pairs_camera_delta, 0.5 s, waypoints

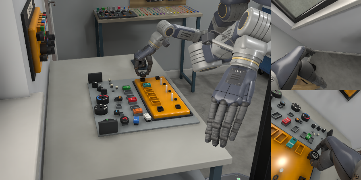R 35 -82 1516, 1 90 45, -98 10 -19, 16, tips 15 24 124, 15 66 125, 7 45 62, -10 43 56, -22 42 50. L 195 81 709, 1 90 44, 58 -37 73, 96, tips 15 12 123, 21 -106 124, 4 -106 125, -13 -107 122, -28 -104 102. Base. Camera 673, -1 -90 -45

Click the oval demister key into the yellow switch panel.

R: position x=-1 y=+8 z=+5 rotation rx=-4.1 ry=-0.9 rz=-0.2 grip=-15 thumb thumb_x=+1 thumb_y=+17 thumb_z=-4 index index_x=+2 index_y=-16 index_z=-5 middle middle_x=+0 middle_y=+0 middle_z=+0 ring ring_x=+0 ring_y=+0 ring_z=+0 little little_x=+0 little_y=+0 little_z=+0 | L: position x=+0 y=+0 z=+0 | base forward=+0 left=+0 turn_left=+0.0
